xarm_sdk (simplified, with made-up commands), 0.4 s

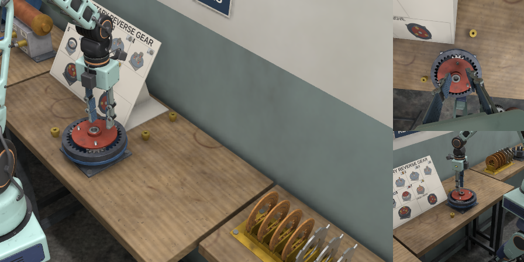R 380 238 122, 0 0 -100, 50 -86 0, 44. Base. Camera -28 -714 934, 48 61 -64, 82 -57 7
arm.set_servo_cartesian([380.4, 238.3, 121.9, -180.0, -0.1, 30.2])
arm.set_gripper_position(272)
base.move(0.0, 0.0, 0.0)

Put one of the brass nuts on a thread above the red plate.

arm.set_servo_cartesian([473.5, 227.1, 117.9, -179.9, 0.1, 23.1])
